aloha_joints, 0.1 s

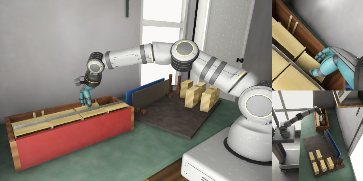R joints -11 61 45 53 -64 59 57, 606 288 125, -12 1 -99, 99 -2 -12, 34, tips 12 16 105, 20 63 105, 6 63 105. Torso joints 585. Base. Camera -87 580 428, 74 -60 -30, -63 -78 2
[-0.185, 1.064, 0.780, 0.927, -1.115, 1.025, 0.987, 0.42, 0.012, 0.016, 0.105, 0.020, 0.063, 0.105, 0.006, 0.063, 0.105, 0.585, 0.000, 0.000, 0.000]

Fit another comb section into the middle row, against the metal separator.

[-0.185, 1.061, 0.782, 0.924, -1.113, 1.029, 0.984, 0.49, 0.012, 0.012, 0.105, 0.020, 0.066, 0.105, 0.006, 0.066, 0.105, 0.585, 0.000, 0.000, 0.000]
